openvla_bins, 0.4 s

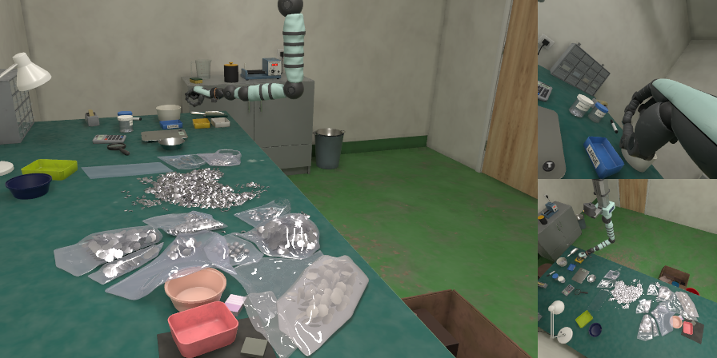R -412 -391 2403, -68 58 45, -67 -74 -6, 0, tips 15 39 109, 21 52 110, 5 44 65, -12 42 58, -28 39 52. Base. Camera 661, 1 -93 -36

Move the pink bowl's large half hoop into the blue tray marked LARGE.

128 128 128 128 128 128 0 128 128 128 128 128 128 128 128 128 128 128 128 128 128 128 128 103 128
